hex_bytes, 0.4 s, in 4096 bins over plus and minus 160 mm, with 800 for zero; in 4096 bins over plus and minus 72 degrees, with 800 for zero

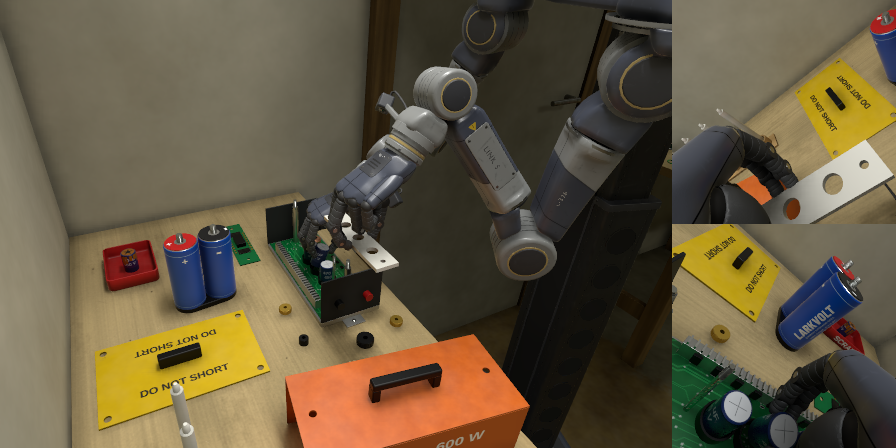R -16 543 803, -14 99 2, -93 -12 -35, 24, tips 15 27 124, 24 66 126, 7 67 125, -10 42 56, -22 41 51. L 43 369 584, 0 100 0, 89 0 46, 30, tips 15 -23 124, 24 -68 126, 7 -68 125, -10 -43 56, -22 -42 51. Base. Camera 611, 1 51 86, 100 -3 0

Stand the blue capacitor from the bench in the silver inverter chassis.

7E4837802935851755E8B800800800800800800800800800800800800800800800800800800800800800D71800800800800800800800800800800800800800800800800800800
